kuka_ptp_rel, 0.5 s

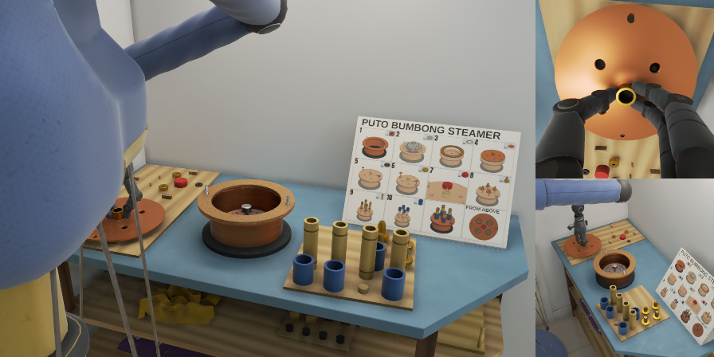R joints 76 12 -113 98 -66 -17 97, 602 73 48, 0 0 -100, 20 98 0, 21, tips 0 -23 176, 15 20 178, -15 20 178. Torso joints 907. Base. Camera -616 -450 696, 91 9 -40, 10 -100 0

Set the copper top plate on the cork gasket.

PTP_REL {A1 5.46, A2 3.92, A3 1.43, A4 7.92, A5 -2.77, A6 2.75, A7 -3.88}
GRIP(6.4)
SET_index({index_x 0.0, index_y -0.7, index_z -1.0})
SET_torso({t1 1.2})
